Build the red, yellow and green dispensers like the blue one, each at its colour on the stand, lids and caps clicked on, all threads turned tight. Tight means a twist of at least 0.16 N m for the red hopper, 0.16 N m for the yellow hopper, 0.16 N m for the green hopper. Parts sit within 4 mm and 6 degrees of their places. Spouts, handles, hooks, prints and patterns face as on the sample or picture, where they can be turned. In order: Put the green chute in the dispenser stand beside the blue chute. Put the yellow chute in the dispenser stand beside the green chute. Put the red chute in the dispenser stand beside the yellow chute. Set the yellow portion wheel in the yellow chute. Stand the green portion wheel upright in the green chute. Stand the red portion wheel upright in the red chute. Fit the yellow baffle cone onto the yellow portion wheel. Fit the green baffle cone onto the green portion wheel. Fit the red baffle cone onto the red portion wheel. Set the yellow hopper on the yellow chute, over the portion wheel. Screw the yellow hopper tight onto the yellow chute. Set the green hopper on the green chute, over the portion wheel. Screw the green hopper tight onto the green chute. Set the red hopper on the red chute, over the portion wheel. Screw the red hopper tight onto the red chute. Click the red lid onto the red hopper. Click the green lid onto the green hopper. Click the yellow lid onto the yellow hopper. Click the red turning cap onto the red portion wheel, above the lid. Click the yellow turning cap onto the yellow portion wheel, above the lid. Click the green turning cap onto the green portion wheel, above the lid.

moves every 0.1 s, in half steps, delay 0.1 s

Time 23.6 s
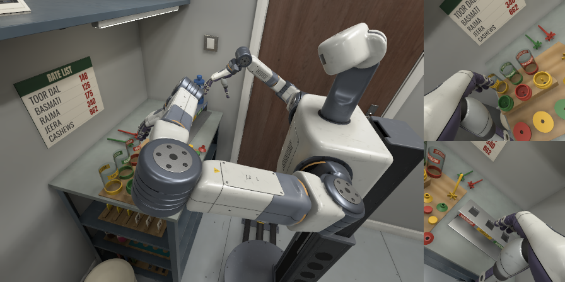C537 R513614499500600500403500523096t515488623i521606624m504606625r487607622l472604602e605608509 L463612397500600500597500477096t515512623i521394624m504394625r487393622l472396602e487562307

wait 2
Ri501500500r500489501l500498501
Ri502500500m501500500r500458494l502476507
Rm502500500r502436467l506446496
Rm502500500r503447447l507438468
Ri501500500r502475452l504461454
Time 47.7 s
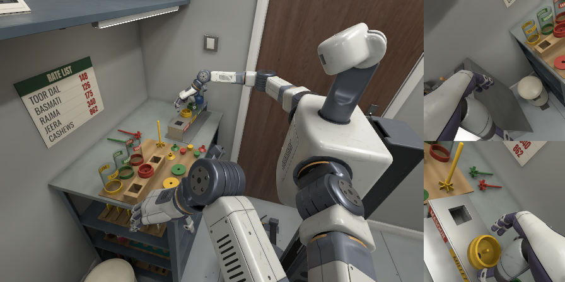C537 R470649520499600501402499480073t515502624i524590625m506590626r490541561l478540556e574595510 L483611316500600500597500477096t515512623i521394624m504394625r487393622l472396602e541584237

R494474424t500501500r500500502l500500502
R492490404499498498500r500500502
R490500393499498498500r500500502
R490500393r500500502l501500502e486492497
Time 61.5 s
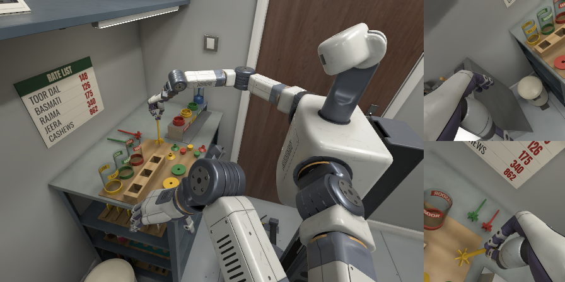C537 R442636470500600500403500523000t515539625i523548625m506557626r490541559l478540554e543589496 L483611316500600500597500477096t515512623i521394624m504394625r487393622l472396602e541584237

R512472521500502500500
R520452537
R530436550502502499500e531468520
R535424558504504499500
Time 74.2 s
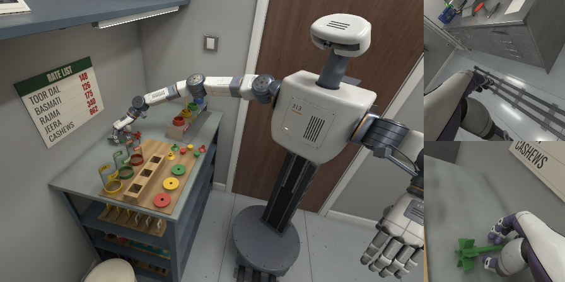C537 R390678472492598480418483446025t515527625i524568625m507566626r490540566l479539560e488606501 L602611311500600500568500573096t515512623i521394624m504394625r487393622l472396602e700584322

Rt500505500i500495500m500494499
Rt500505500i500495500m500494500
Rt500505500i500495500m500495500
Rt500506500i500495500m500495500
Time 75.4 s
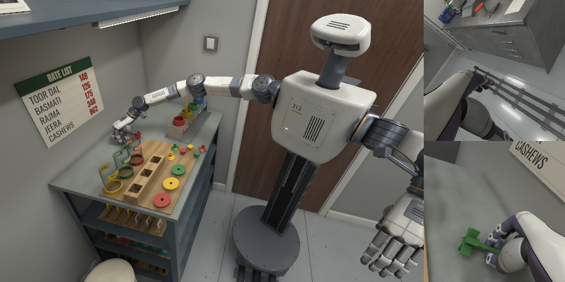C537 R390677472492598480418483446007t515534624i524554625m506558625r490540565l478539559e488605502 L602611311500600500568500573096t515512623i521394624m504394625r487393622l472396602e700584322

R500468500i499495498m500495498r500500497e506490515
R500472500i499493497r500500497l501501497
R500480500i499494498r500500497
Rr500500497l500500498
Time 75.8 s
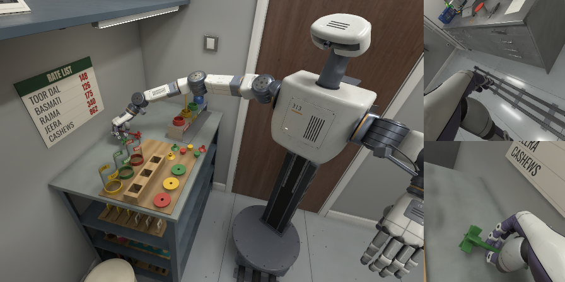C537 R390672472492598481418483446006t515535624i524554625m506557625r490540561l479540556e489603504 L602611311500600500568500573096t515512623i521394624m504394625r487393622l472396602e700584322

R500496500r500500497l500500498
hold
Rr500501498l500501498
hold
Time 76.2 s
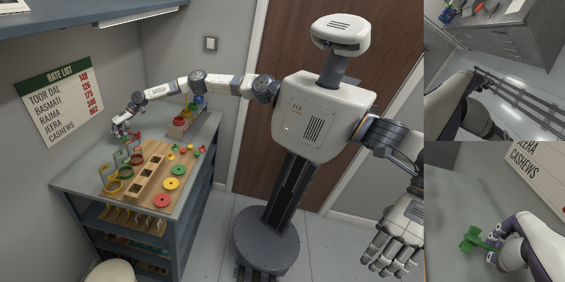C537 R390671472492598480418483446006t515535624i524554625m506557625r491540558l479541553e489602505 L602611311500600500568500573096t515512623i521394624m504394625r487393622l472396602e700584322

hold
Rr499501499l500501498e504514502
hold
Re507520503
Rt501510497r500501499e506522501
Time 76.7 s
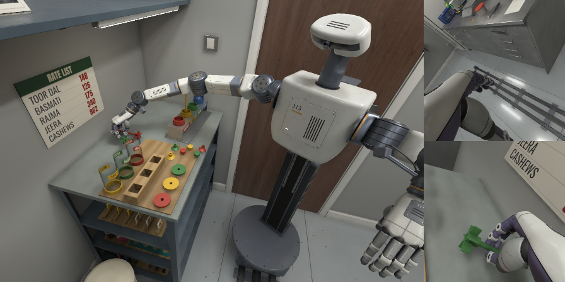C537 R390671472492598481418483446006t515535624i524554625m506557625r490541557l478542551e490605505 L602611311500600500568500573096t515512623i521394624m504394625r487393622l472396602e700584322

hold
Re504520499
Re506526498
Re508528497
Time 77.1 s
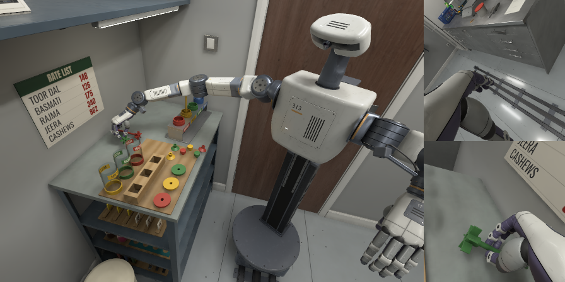C537 R390671472492598480418483446006t515535624i524554625m506557625r490542556l478542551e491610505 L602611311500600500568500573096t515512623i521394624m504394625r487393622l472396602e700584322

Re504524495
Re505524494
Re504524492
Re505528489
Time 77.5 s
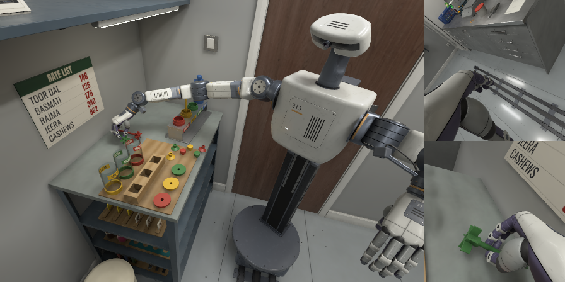C537 R390671472492598480418483446006t515535624i524554625m506557625r490542556l478542551e492615504 L602611311500600500568500573096t515512623i521394624m504394625r487393622l472396602e700584322

Re504528488
Re502524489
hold
hold
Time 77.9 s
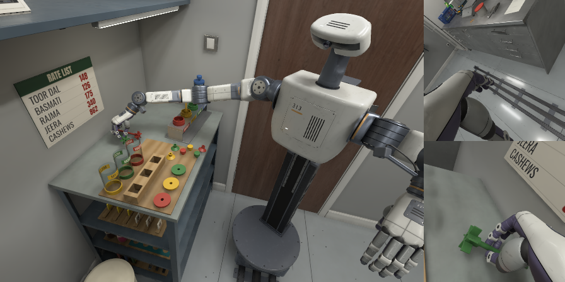C537 R390671472492598480418483446006t515535624i524554625m506557625r490542556l478542551e493619502 L602611311500600500568500573096t515512623i521394624m504394625r487393622l472396602e700584322

hold
R500480500502500503500
R500458500506498508500
R501428502509498513500
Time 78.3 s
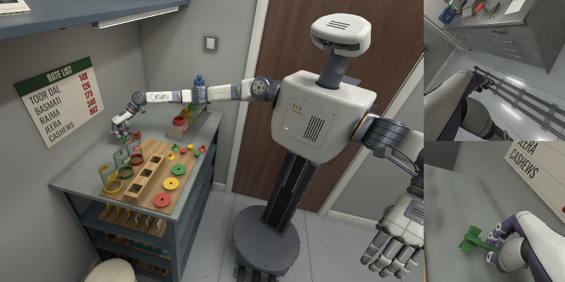C537 R390668472491598482418482445006t515535624i524554625m506557625r490542556l478542551e494617505 L602611311500600500568500573096t515512623i521394624m504394625r487393622l472396602e700584322

R504408499511496516500
R503392498512496518500
R503392498515496519500
R502388496515496519500
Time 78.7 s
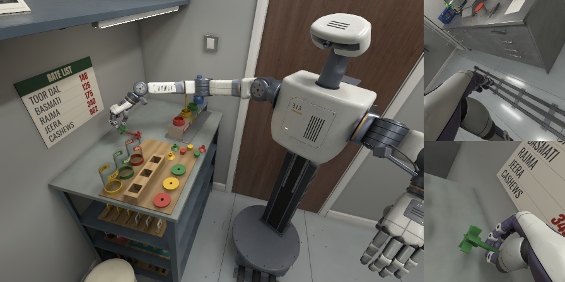C537 R390649472479597490422477442006t515535624i524554625m506557625r490542556l478542551e497605515 L602611311500600500568500573096t515512623i521394624m504394625r487393622l472396602e700584322

R504388495514494520500
R504388495514494520500
R504390499514496520500
R503388501514496520500
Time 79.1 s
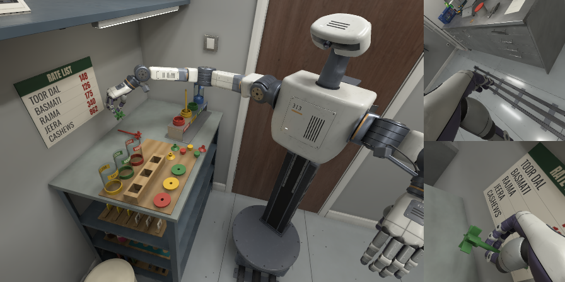C537 R390625472466594499428473436006t515535624i524554625m506557625r490542556l478542551e498598519 L602611311500600500568500573096t515512623i521394624m504394625r487393622l472396602e700584322

R503390501515496519500
R504390499516496520500
R509390503516496523500
R527400515517494525500
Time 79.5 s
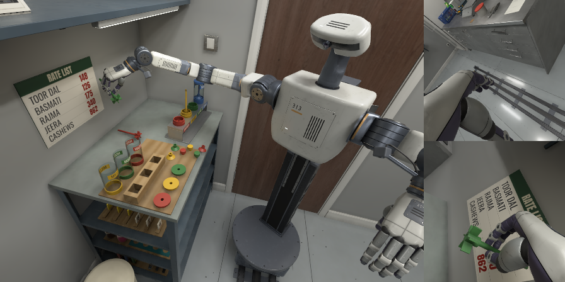C537 R391602472452587508434470431006t515535624i524554625m506557625r490542556l478542551e498595518 L602611311500600500568500573096t515512623i521394624m504394625r487393622l472396602e700584322

R546416532520494525500
R566446550519494524500i499496499r500501500
R579472562518494522500e532600500
R586494569516496520500e540602499
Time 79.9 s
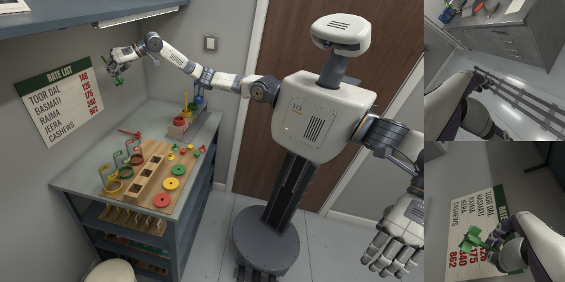C537 R401586480437576516443468424006t515535624i524554625m506557625r490542556l478542551e501610518 L602611311500600500568500573096t515512623i521394624m504394625r487393622l472396602e700584322

R590502571516496520500e548596499
R592506570515496519500
R592506570515496519500
R588506568515496519500
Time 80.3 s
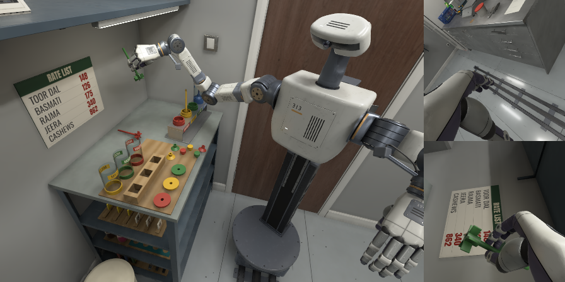C537 R419585495425563522450469419006t515535624i524555626m506557625r490543556l478542551e511629517 L602611311500600500568500573096t515512623i521394624m504394625r487393622l472396602e700584322

R588506568515496519500
R589506570515496519500
R591510569515494519500
R588520568518494519500
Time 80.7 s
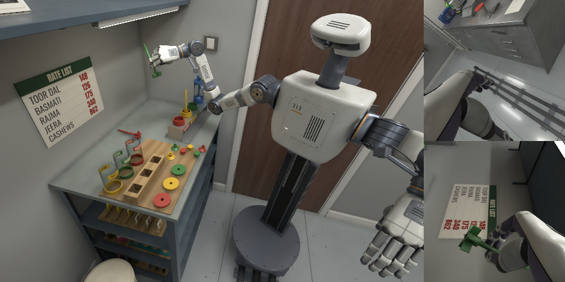C537 R438585510417549526456471415006t515535624i524555626m506557625r490543556l478542551e521641515 L602611311500600500568500573096t515512623i521394624m504394625r487393622l472396602e700584322

R584532566516494520500
R578550560516494520500
R573566557516494520500
R563580549516494520500
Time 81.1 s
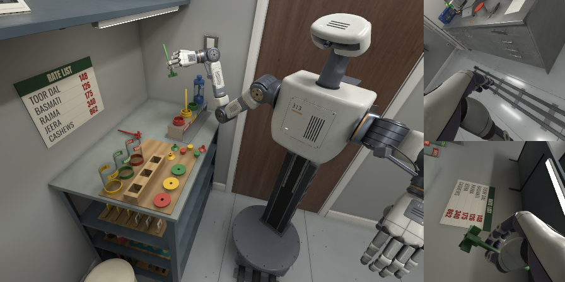C537 R455592524409532528464476410006t515535624i524555626m506557625r490543556l478542551e534653508 L602611311500600500568500573096t515512623i521394624m504394625r487393622l472396602e700584322

R557590544515494521500
R553596541515496521500
R552594540515496519500
R553596541515496519500e543532446
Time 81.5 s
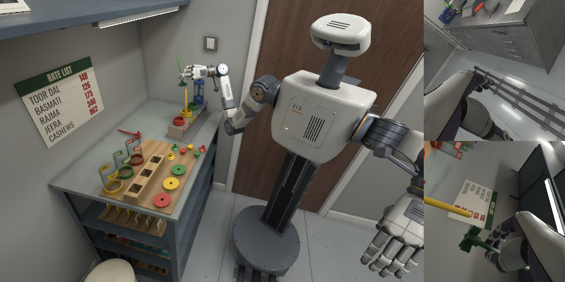C537 R467610533405515527470480407006t515535624i524555626m506557625r490543556l478542551e546665495 L602611311500600500568500573096t515512623i521394624m504394625r487393622l472396602e700584322

R551594543515496519500e534524455
R547592540515496519500e528516464
R540582533513496515500
R525566522507498510500
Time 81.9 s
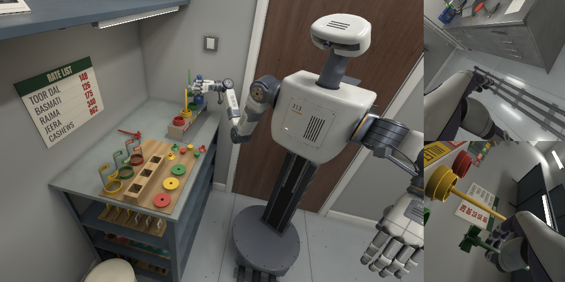C537 R477629541403498525476487404006t515535624i524555626m506557625r490543556l478542551e553668487 L602611311500600500568500573096t515512623i521394624m504394625r487393622l472396602e700584322

R511546509503500505500
R502526503
R500514500502500499500
R500506500
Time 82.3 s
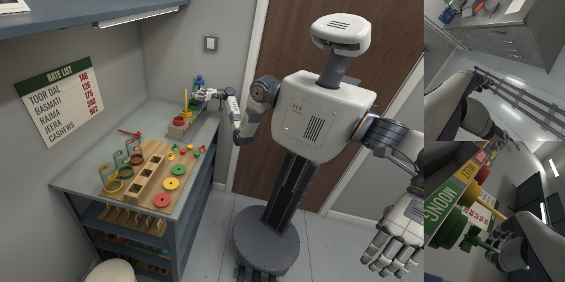C537 R480637543403494524476488404006t515535624i524555626m506557625r490543556l478542551e554669485 L602611311500600500568500573096t515512623i521394624m504394625r487393622l472396602e700584322

R500504500
hold
hold
hold
R499506498501500497500
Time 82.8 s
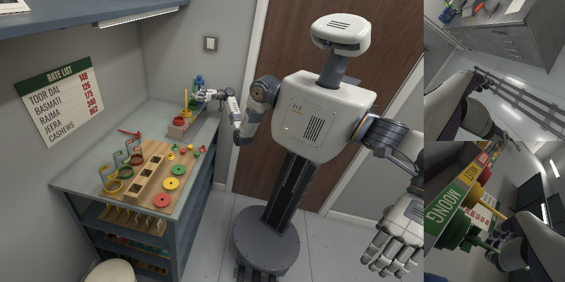C537 R479638543403495524477489403006t515535624i524555626m506557625r490543556l478542551e554669485 L602611311500600500568500573096t515512623i521394624m504394625r487393622l472396602e700584322

R499510498502500496500
hold
R500504500502500499500
R500508500
